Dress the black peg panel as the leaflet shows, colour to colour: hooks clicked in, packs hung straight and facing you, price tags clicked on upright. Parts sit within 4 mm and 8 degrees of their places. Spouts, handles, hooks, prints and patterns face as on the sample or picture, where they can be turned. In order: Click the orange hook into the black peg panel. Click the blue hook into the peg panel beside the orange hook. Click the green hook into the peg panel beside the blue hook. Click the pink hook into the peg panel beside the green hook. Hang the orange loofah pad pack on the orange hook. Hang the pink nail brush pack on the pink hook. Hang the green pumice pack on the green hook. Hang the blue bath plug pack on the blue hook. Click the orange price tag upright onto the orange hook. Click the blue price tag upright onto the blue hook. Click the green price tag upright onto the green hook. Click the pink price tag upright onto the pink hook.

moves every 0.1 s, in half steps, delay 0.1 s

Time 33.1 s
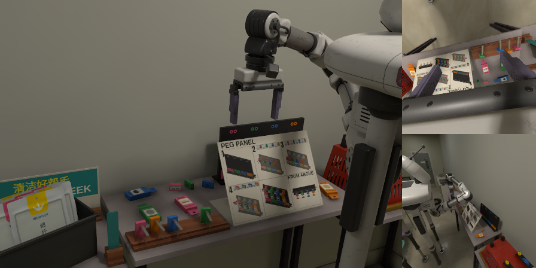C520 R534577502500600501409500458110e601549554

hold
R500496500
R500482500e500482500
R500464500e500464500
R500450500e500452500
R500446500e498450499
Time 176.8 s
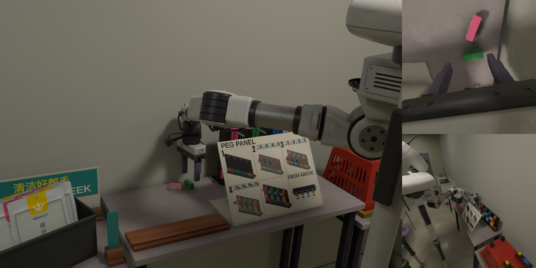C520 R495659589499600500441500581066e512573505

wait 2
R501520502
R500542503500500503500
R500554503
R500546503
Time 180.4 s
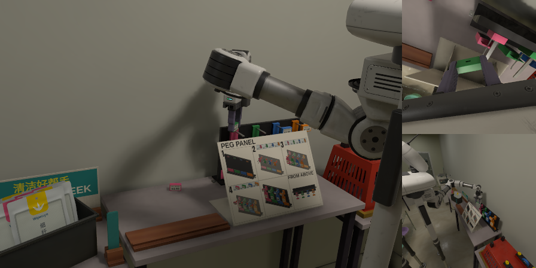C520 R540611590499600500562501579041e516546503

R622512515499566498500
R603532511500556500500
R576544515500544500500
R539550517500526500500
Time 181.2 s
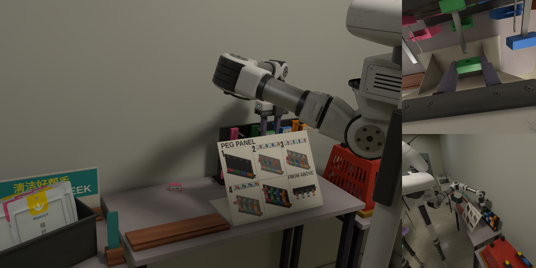C520 R563623596499600501590501543041e520553516

hold
hold
hold
R498498504
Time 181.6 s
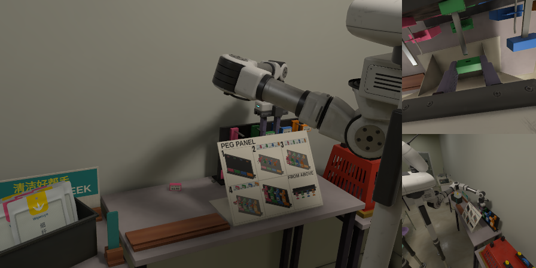C520 R562622596499600500590501544041e521553517

R497498507
R497500507
R497500507
R494500509
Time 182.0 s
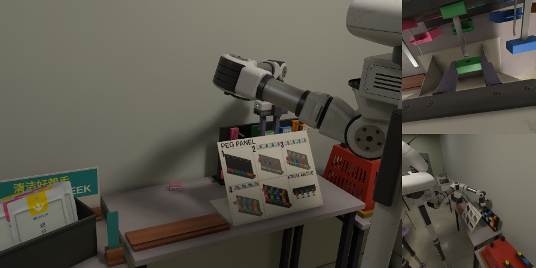C520 R562622597499600500590501544041e521553517

R494500512
R494500512
R495500511
R495500511
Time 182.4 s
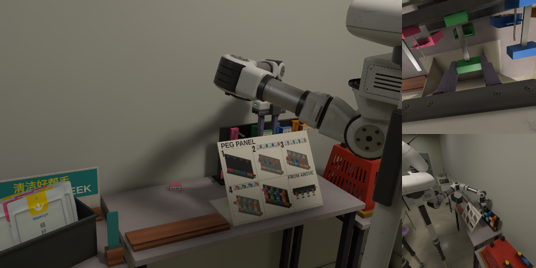C520 R561622600499600500590501544041e522553519

R495500511
R495500511
R494500512
R493500517
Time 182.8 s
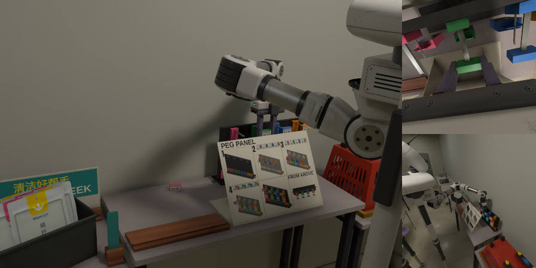C520 R560622601499600500590501544041e522554520

R490500521
R498500501
hold
hold
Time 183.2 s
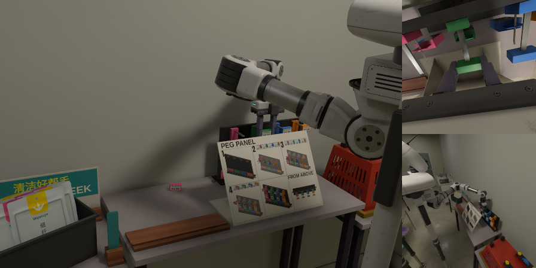C520 R560622601499600500590501544041e522553519

R500500503
hold
hold
R501500502
R502500499
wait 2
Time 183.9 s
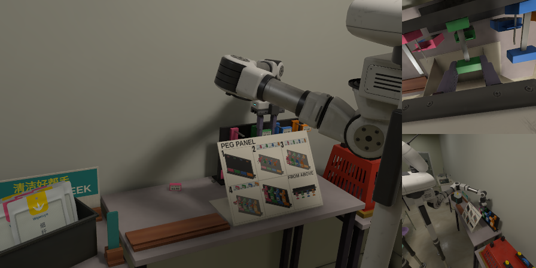C520 R560622601499600500590501544041e522553519

R502500499500500500516
hold
hold
hold
R500494500
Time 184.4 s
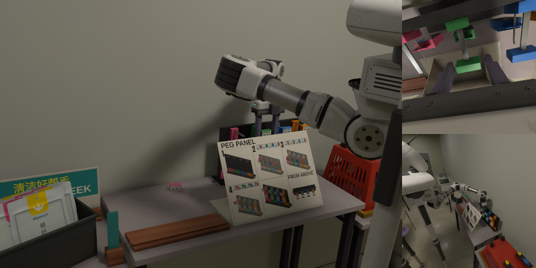C520 R561622601499600500590501544057e522553519

R497470500
R488444496500502500500
R450438488506506501500
R407452479509510503500
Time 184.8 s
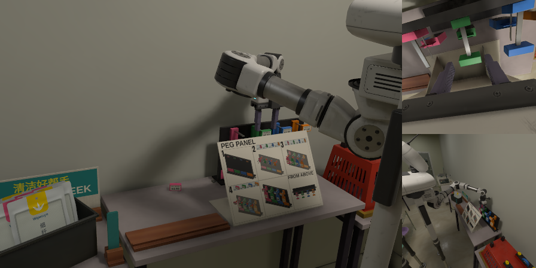C520 R557614600499600501591501542057e521549516

R377480474511514505500
R369504472512516504500
R370526471512518504500
R371536468513516505500
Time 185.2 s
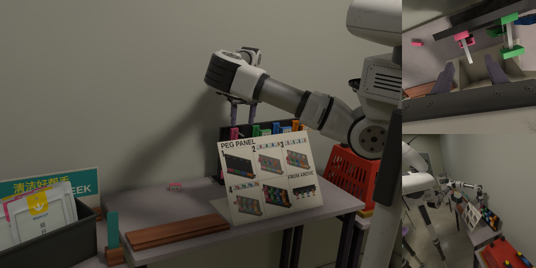C520 R531613594497599510595500532057e513551500

R376548465513516505500
R380558464515516504500
R387570464514516502500
R392578468514516502500
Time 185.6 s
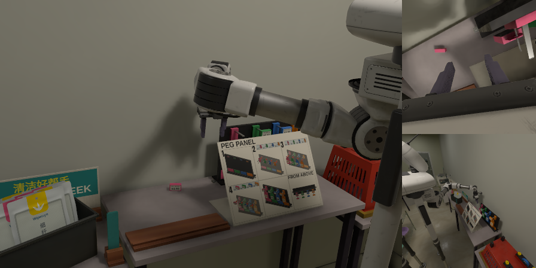C520 R507624587496598520598500521057e507560485

R402590475514518502500
R414602482515518504500
R426610488514516502500
R435610491513514501500
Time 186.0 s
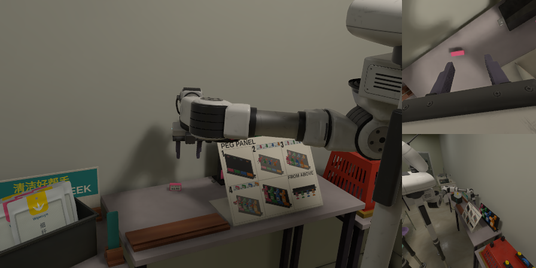C520 R487647582498595530600500507057e506574477

R456596496510510500500
R476574497
R493540500
R500514500501500502500
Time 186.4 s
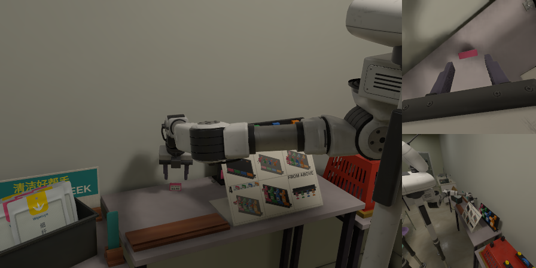C520 R482660581499594533600500504057e507585476

hold
hold
hold
R499520508
R499540516
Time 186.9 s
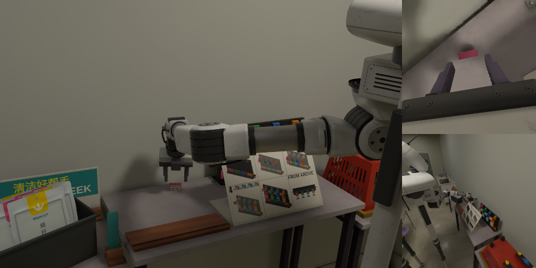C520 R482661582498594534600501504057e507585477

R499554520
R497546519501500502500
R499530513
hold
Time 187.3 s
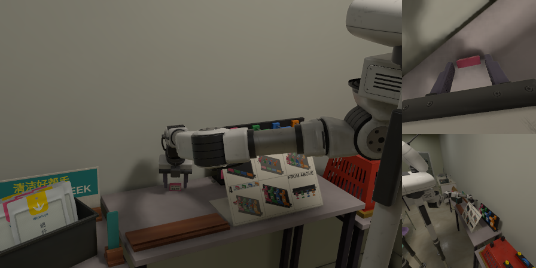C520 R481669585498594534600501504057e508591482

hold
R499498498500500500460
R499500498500500500460
R500500500500500500460
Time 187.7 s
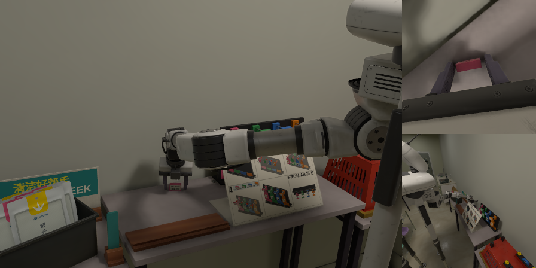C520 R481670585498594534600501504057e508591482

hold
R500500500500500500460
R500500500500500500460
hold
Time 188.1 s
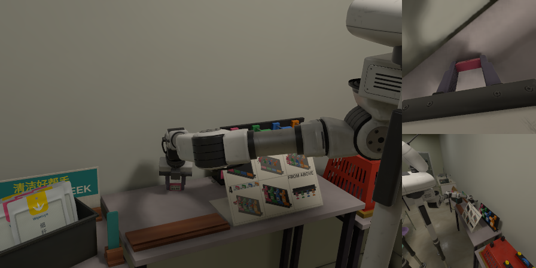C520 R481670586498594534600501504041e508591482

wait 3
R500474500
R504444499
R516410499500496500500
R534396496500490500500
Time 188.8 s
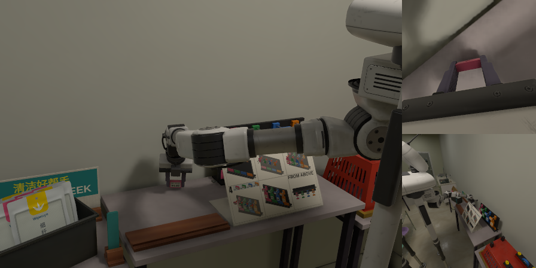C520 R482663585497594534600501504041e507585480

R553388495500486500500
R565394492499484498500
R572396491499484498500
R576400491499482498500e501438487
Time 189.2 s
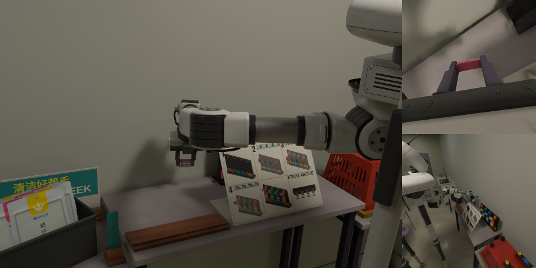C520 R493641584494594534599501514041e506571475

R584404491500482500500
R591412490500482500500
R601426491499482498500
R610442494499482498500
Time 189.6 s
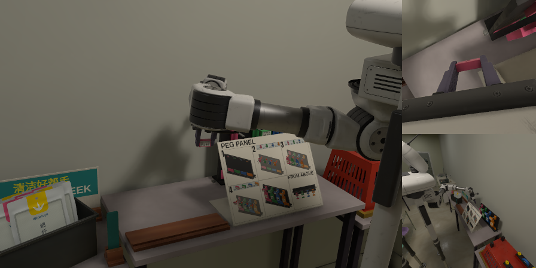C520 R513620582489594533596502528041e507558473

R619462500499482498500
R620480504500482500500
R606500512500484500500
R580516517500486500500
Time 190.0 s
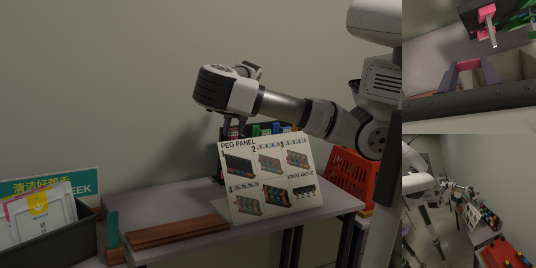C520 R537616583484594531592502540041e509550482

R542534522
R512542521
R496530515
hold
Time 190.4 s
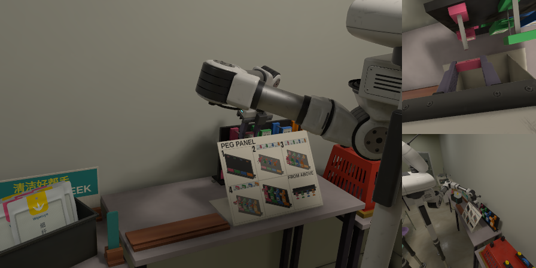C520 R542622587484594531590501543041e510553489

hold
hold
hold
hold
R499500498
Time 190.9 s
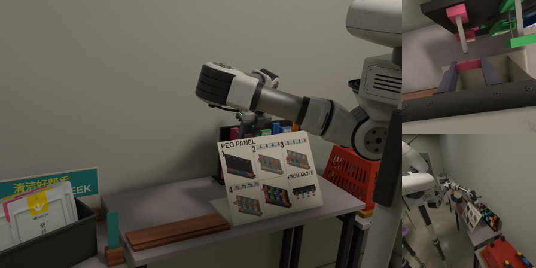C520 R542622587484594531590501543041e510553489

hold
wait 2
R498500501
R498500504
R497500507
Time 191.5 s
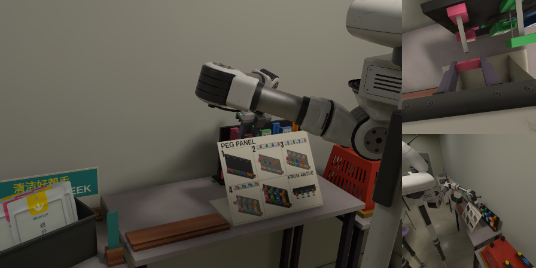C520 R541622587484594531590502543041e510553489

R497500507
R497500507
R497500509
R495500511
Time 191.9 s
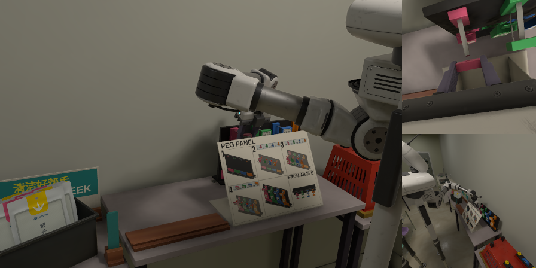C520 R541622589484594531590501543041e510553490

R494500512
R494500512
R495500511
R495500511
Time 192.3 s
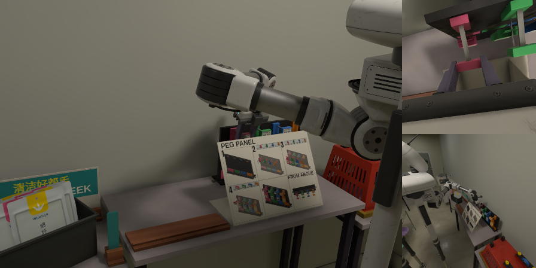C520 R540622591484594531590501543041e510554492

R494500512
R494500512
R491500516
R489500520
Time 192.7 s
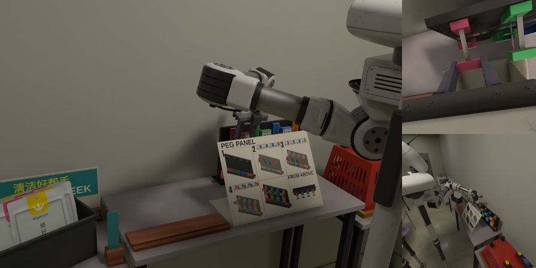C520 R539622592484594530590502543041e510554493

R498502501
hold
hold
hold
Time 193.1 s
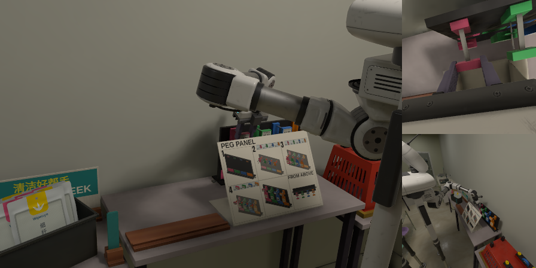C520 R539622592484594531590502543041e510554492

hold
hold
R498500501
R499500498
hold
hold
R500500497
hold
hold
R500500500
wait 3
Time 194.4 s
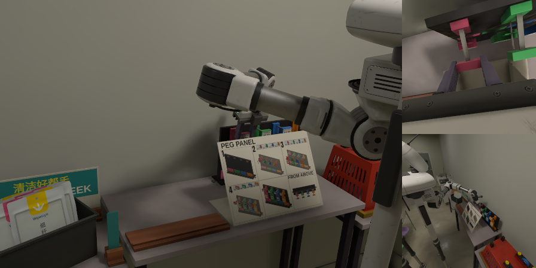C520 R539622592484594531590501543041e510554492

R500500500500500500516
hold
hold
hold
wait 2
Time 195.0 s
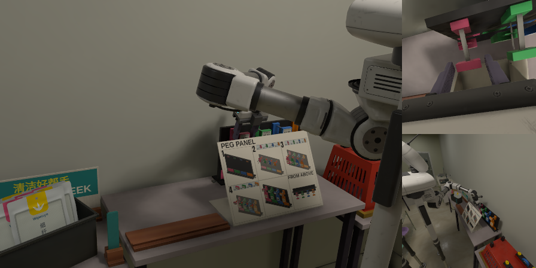C520 R539622592484594531590501543057e510554492

R502492496
R505470487
R509444474
R517420461
R521416456
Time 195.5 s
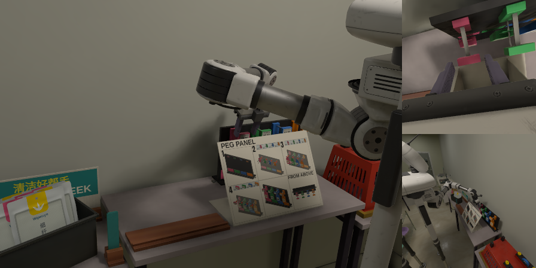C520 R541615588484594531590501543057e510548488

R520430459
R513454469
R507478485
R502494496
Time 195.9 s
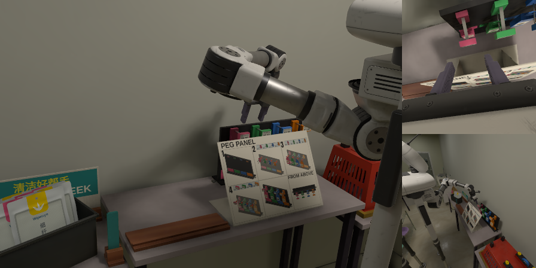C520 R544602581484594531590501543057e511543482

hold
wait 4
R501500502
hold
hold
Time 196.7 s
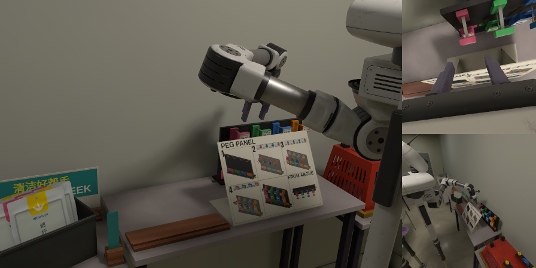C520 R545602581484594531590501543057e511543482

hold
hold
hold
hold
